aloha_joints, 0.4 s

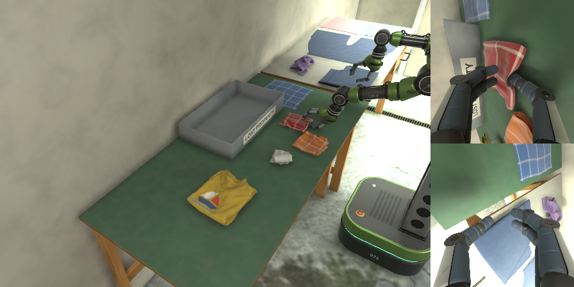R joints -9 -17 108 11 -93 20, 418 -151 132, 58 4 -81, 79 -24 56, 30, tips 0 -24 145, 12 23 147, -12 23 147. L joints 2 -8 76 1 -53 -3, 512 233 30, 82 0 -57, -57 0 -82, 16, tips 0 17 145, 12 -15 146, -12 -15 146. Torso joints 813. Base. Camera 31 1598 1004, 48 -61 -62, -80 -59 -4
[0.043, -0.139, 1.330, 0.016, -0.929, -0.051, 0.12, 0.000, 0.017, 0.145, 0.012, -0.015, 0.146, -0.012, -0.015, 0.146, -0.166, -0.304, 1.891, 0.194, -1.618, 0.344, 0.24, 0.000, -0.024, 0.145, 0.012, 0.023, 0.147, -0.012, 0.023, 0.147, 0.813, 0.000, 0.000, 0.000]

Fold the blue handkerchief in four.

[0.041, -0.136, 1.347, 0.014, -0.950, -0.048, 0.20, 0.000, 0.022, 0.145, 0.012, -0.020, 0.147, -0.012, -0.021, 0.147, -0.166, -0.304, 1.891, 0.194, -1.618, 0.344, 0.24, 0.000, -0.024, 0.145, 0.012, 0.023, 0.147, -0.012, 0.024, 0.147, 0.813, 0.000, 0.000, 0.000]
